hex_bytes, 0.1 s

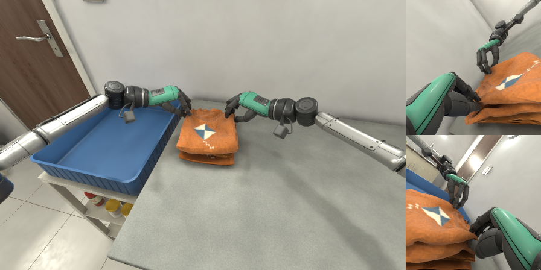R 90 364 472, -50 80 34, -65 -60 46, 2, tips 15 39 122, 21 55 125, 4 57 124, -12 53 122, -28 55 110. L -58 361 491, 54 82 20, -77 58 -27, 0, tips 14 -38 126, 22 -52 126, 4 -51 127, -13 -47 122, -28 -49 109. Base. Head 2 32. Camera 1239, 0 69 73, 100 1 0

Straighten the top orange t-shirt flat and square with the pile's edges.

7ED8117FD800800800FF08008008008008008008008008008008008008008008007EC7EF7F2800800800FFF800800800800800800800800800800800800800800800800800800800800
